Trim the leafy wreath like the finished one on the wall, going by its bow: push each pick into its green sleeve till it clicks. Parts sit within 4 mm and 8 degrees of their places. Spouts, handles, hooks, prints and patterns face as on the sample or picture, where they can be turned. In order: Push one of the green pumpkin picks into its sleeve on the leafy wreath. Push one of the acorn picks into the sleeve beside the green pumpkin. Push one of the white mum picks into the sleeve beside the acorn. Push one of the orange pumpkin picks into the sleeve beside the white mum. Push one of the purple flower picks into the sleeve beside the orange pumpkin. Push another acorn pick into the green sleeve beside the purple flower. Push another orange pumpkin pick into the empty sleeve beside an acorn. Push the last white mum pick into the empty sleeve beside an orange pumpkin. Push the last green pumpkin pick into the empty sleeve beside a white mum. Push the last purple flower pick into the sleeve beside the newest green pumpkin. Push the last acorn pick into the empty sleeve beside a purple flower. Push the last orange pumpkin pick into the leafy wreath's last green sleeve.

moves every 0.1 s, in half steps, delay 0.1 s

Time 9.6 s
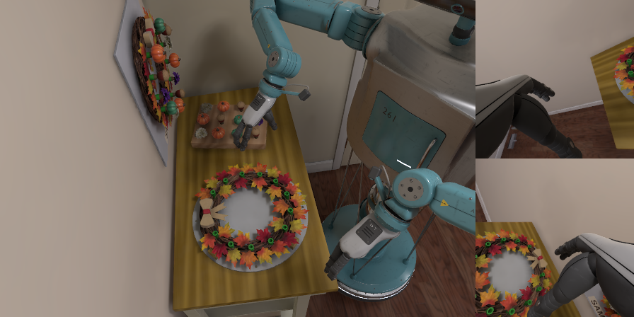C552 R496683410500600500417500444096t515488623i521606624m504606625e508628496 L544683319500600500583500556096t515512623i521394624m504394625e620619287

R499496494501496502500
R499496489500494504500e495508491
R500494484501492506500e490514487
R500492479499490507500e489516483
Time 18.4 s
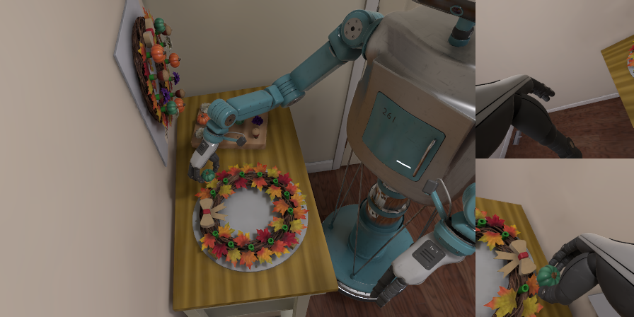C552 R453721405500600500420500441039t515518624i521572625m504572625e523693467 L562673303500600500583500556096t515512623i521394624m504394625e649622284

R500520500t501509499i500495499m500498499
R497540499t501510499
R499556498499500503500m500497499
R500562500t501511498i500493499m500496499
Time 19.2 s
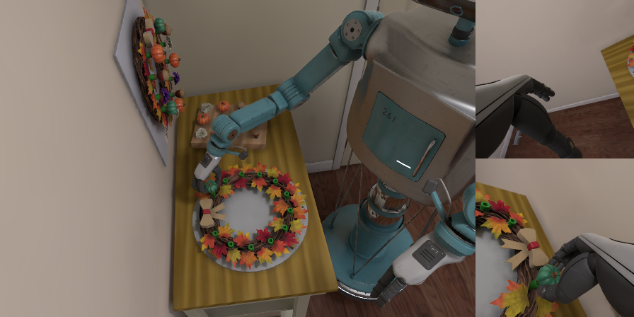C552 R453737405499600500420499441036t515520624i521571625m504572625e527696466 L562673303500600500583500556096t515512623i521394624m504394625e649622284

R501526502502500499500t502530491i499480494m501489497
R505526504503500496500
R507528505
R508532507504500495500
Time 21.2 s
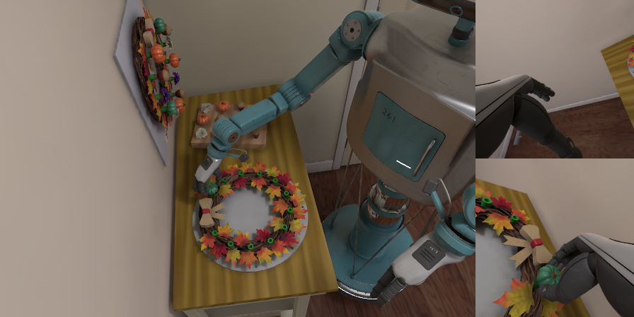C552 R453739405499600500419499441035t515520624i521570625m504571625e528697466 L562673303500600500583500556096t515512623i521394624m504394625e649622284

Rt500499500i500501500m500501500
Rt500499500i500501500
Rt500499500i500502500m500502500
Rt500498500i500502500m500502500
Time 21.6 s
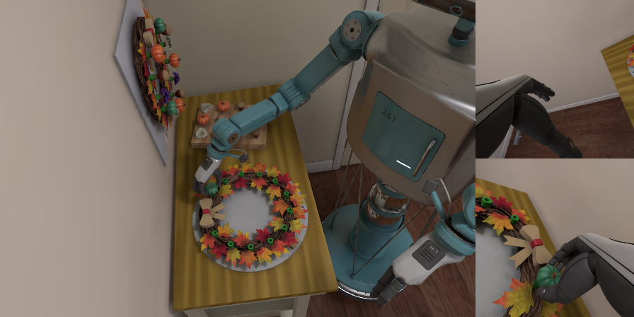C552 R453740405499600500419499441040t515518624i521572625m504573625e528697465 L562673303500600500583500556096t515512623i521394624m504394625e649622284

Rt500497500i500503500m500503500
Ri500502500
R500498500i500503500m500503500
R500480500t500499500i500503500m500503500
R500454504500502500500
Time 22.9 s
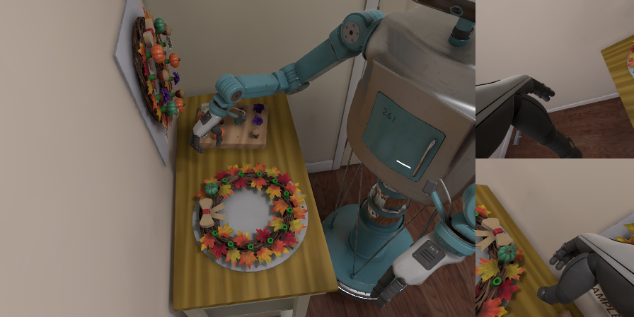C552 R454713433499600500406499467045t515517624i521577625m504577626e529693482 L562673303500600500583500556096t515512623i521394624m504394625e649622284

R507492615500536500500
R505504616500536500500
R504520614502536499500
R505530612502534499500
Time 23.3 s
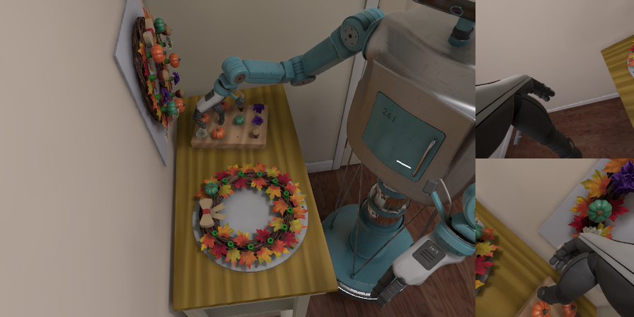C552 R456712457499600499400499492045t515517624i521577625m504577626e537693492 L562673303500600500583500556096t515512623i521394624m504394625e649622284

R505544609502532499500
R505552605502530499500
R506560597500528500500
R505562591500524500500
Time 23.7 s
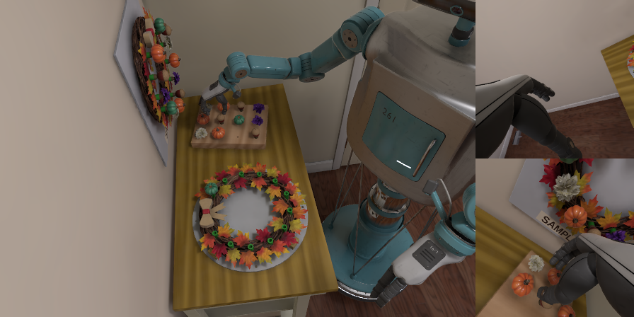C552 R457721479500600500401500514045t515517624i521577625m504577626e546695497 L562673303500600500583500556096t515512623i521394624m504394625e649622284

R503556571502518499500
R503542551502512499500
R503524526
hold
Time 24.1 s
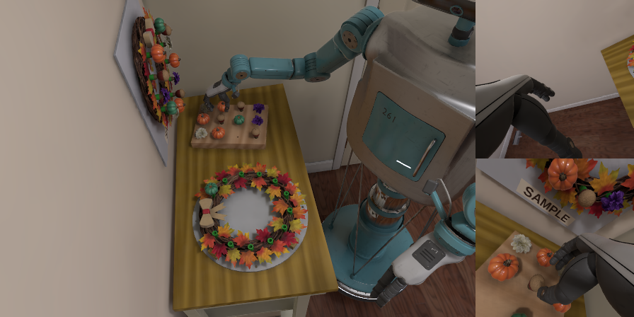C552 R458732493500600500403501526045t515517624i521577625m504577626e552696499 L562673303500600500583500556096t515512623i521394624m504394625e649622284

hold
hold
R497516499
R497536499
R499546498
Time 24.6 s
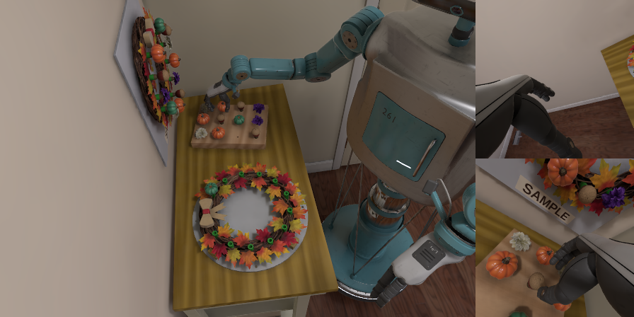C552 R458733493500600500403500526045t515517624i521577625m504577626e552697498 L562673303500600500583500556096t515512623i521394624m504394625e649622284

R499542498t500503500i500497500m500497500
R499532498t500505500i500495500m500495500
R502522499i500495500m500495500
R502512499t500504500i500495500m500495500
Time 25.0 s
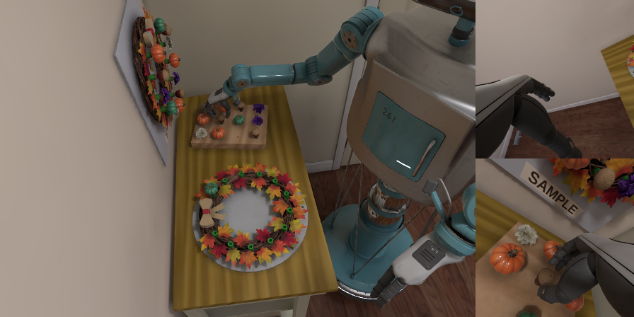C552 R457742493500600500403500526040t515519625i521574625m504575626e553698496 L562673303500600500583500556096t515512623i521394624m504394625e649622284

Rt500504500i500495500m500495500
Rt500504500m500495500
Rt500501500i500499500m500499500
Rt500505499i499497499m500499499
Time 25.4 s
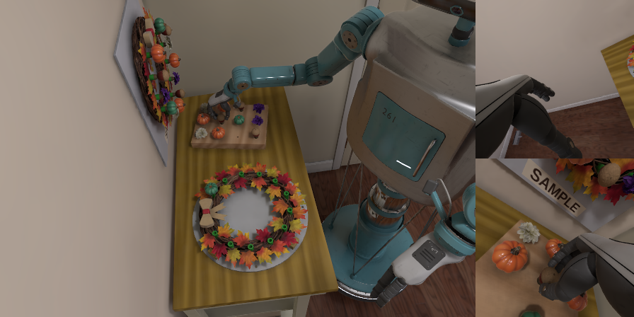C552 R458743493500600500403500526030t515523625i521569626m504569626e553699496 L562673303500600500583500556096t515512623i521394624m504394625e649622284

Rt500507498i499496499m500499499
Rt500505499i500497499
R500488500t500505499i500496499m500498499
R500468500
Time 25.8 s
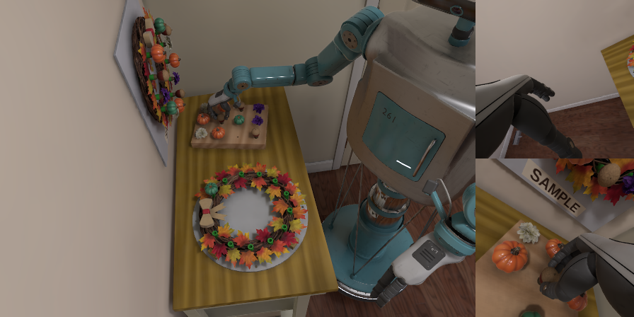C552 R458743493500600500403500526028t515525624i521568625m504568625e553699496 L562673303500600500583500556096t515512623i521394624m504394625e649622284

R499440498500498500500t501507499i500495499m500497499
R499412494500492500500
R501400477500486500500
R504404450500482500500t501508498i499494499
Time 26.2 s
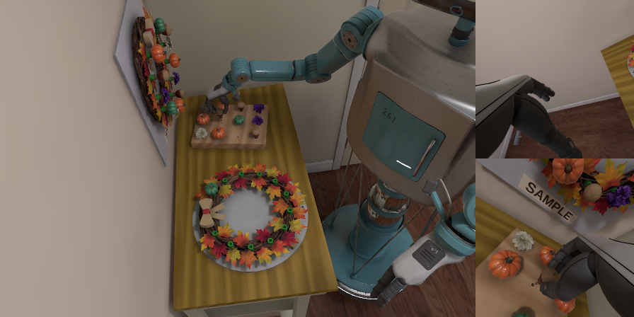C552 R457732492500600500403500524027t515525624i521567625m504568625e552696499 L562673303500600500583500556096t515512623i521394624m504394625e649622284

R507428421500478500500t501509498m500497500
R508460399499474498500
R509486388499470498500t500509498i500493498m500496499
R510496382500468500500
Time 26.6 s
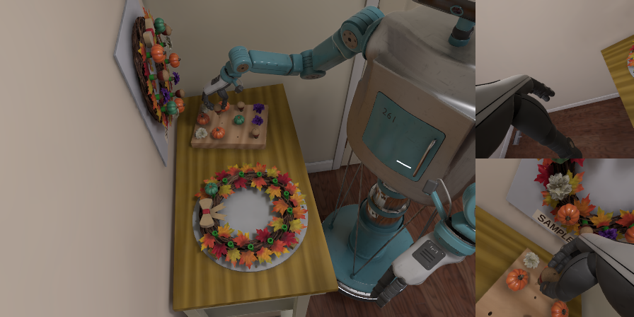C552 R459717477500600500400500508027t515526624i521567625m504568625e547694499 L562673303500600500583500556096t515512623i521394624m504394625e649622284

R509500381498468501500t500508499i500494499
R510500382497470499500i500495499
R510500382499470498500t501507498
R510500382500470500500t501506498i500496499m500498499
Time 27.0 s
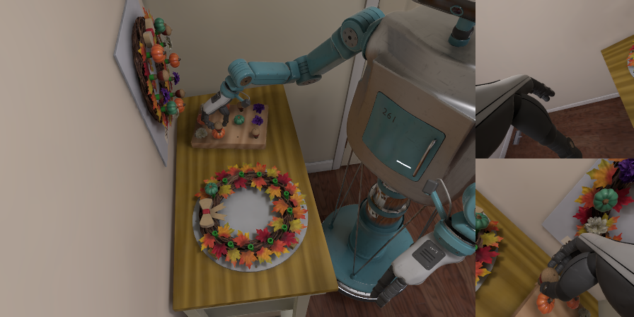C552 R460716453500600500401500486027t515525625i521566625m504567625e541695493 L562673303500600500583500556096t515512623i521394624m504394625e649622284

R508500383498474501500t501505499i500497500m500498500
R508502383498478501500
R507504398498482501500t501507499i499496499
R507510423500486500500t500506499
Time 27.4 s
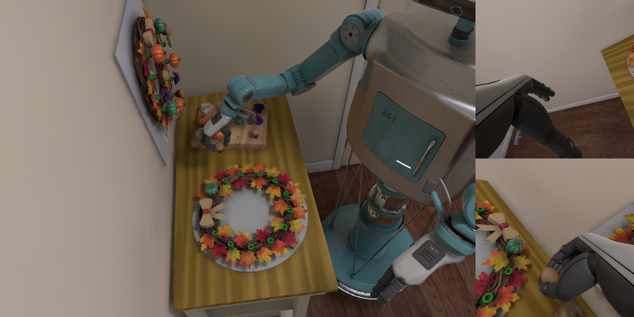C552 R462716429500600500405500468027t515525624i522567626m504568626e534697482 L562673303500600500583500556096t515512623i521394624m504394625e649622284

R504510454t500504499i500497499
R503506480i500498499
Rt500503499
Rm500499499
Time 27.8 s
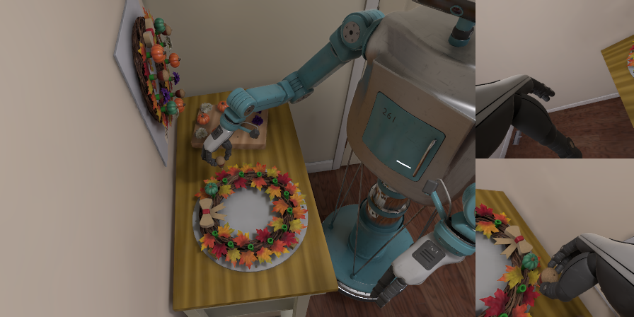C552 R463718417500600501408500462028t515525624i521567625m504567626e532697475 L562673303500600500583500556096t515512623i521394624m504394625e649622284

Rt500506499i500497499m500498499
Rt501509499i500495499m500497499
Rt501511498i500494499
R500510500m501496499
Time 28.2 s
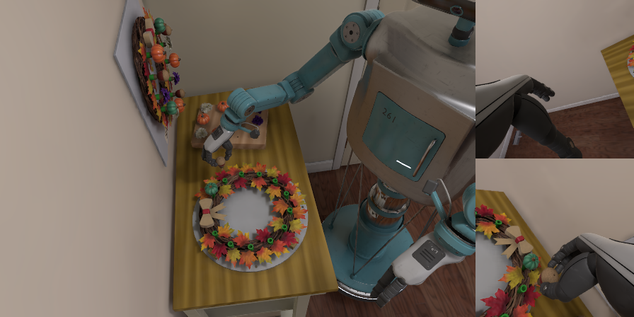C552 R463718417500600500408500462027t515525624i521566625m504567625e532698475 L562673303500600500583500556096t515512623i521394624m504394625e649622284

R499530498t501509498
R501550497497500499500t500507499i499495499m500497499
R501558497t500505499i499496499
R499558498t501510498i499494499m500496499
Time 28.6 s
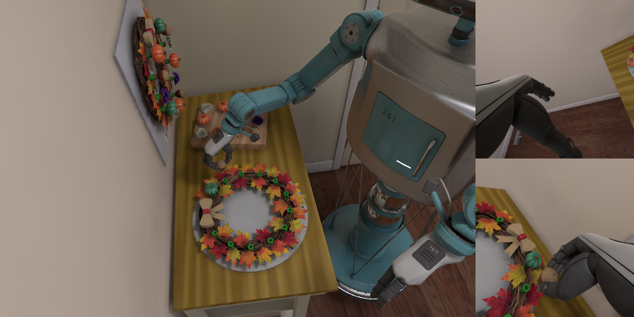C552 R463724417500600500407500462026t515526624i522566625m504567625e534699476 L562673303500600500583500556096t515512623i521394624m504394625e649622284

R500554500t501515496i500491497m501494498
R500544500t502523493i499486495m501492497
R500532500t503529490i499482494m501490496
R501524502m500489496
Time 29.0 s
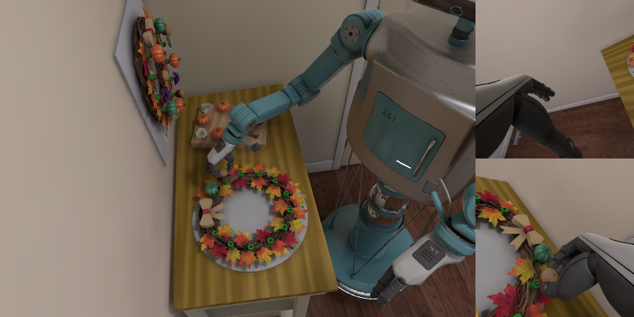C552 R463735417500600499407500462025t515526624i521565625m504567625e538701475 L562673303500600500583500556096t515512623i521394624m504394625e649622284

R504524503502500499500t503529490i499482494
R505524502503500498500m500488496
R506530503
R507532505503500496500
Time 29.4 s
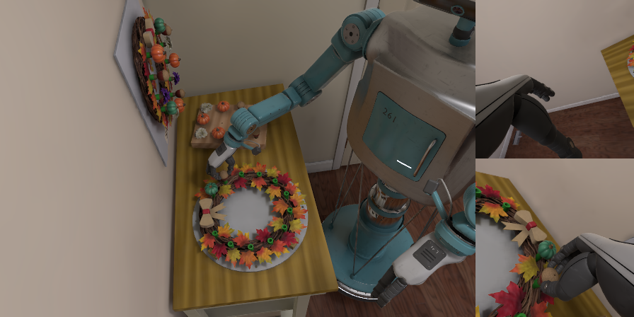C552 R463738417500600500407500462023t515527624i521565625m504566625e538701475 L562673303500600500583500556096t515512623i521394624m504394625e649622284

hold
R506532506503500494500
hold
hold
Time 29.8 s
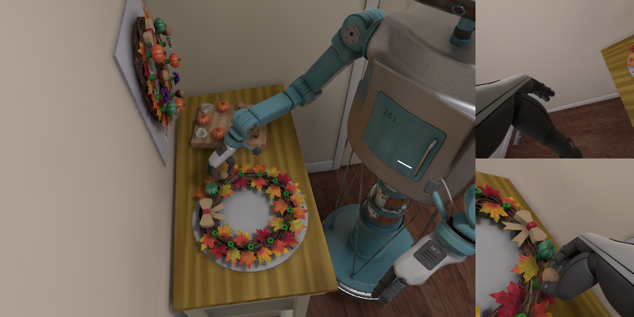C552 R463738417499600500407499462024t515527624i521564625m503566625e539701475 L562673303500600500583500556096t515512623i521394624m504394625e649622284

R502514503501500497500
R498498501500500500500
R498492501
R500488500
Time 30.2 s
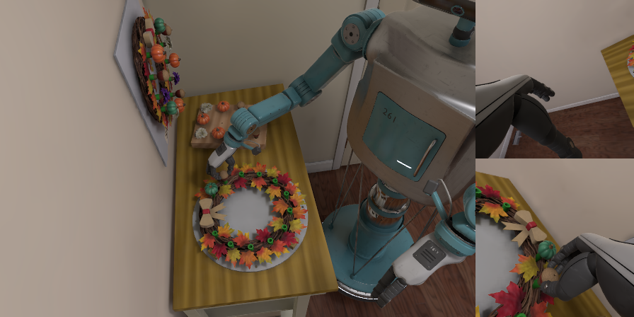C552 R463737417500600500408500462023t515527624i521564625m503566625e538701475 L562673303500600500583500556096t515512623i521394624m504394625e649622284

hold
hold
R498496501
hold
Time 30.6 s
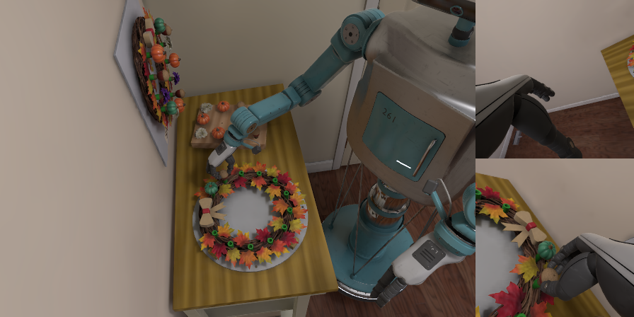C552 R463736417500600500407500462023t515527624i521564625m503566625e538701475 L562673303500600500583500556096t515512623i521394624m504394625e649622284

hold
hold
R500502500
R500506500t502523493i499487496m501492497
Rt501508498i500495499m500497499
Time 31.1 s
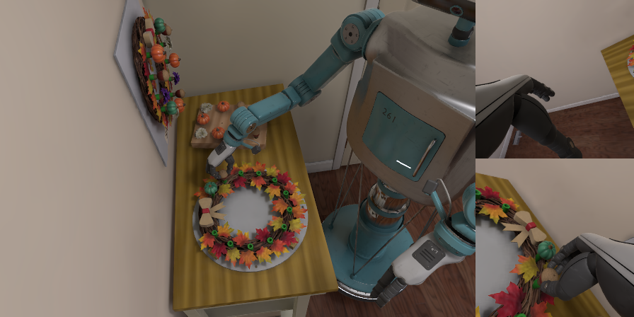C552 R463736417500600500407499462023t515527624i521564625m503566625e538701475 L562673303500600500583500556096t515512623i521394624m504394625e649622284

R502502499t500499500i500501500m500501500
Rt500499500i500501500m500501500
Rt500499500i500502500m500502500
Rt500498500i500502500m500502500
Rt500496500i500503500m500504500
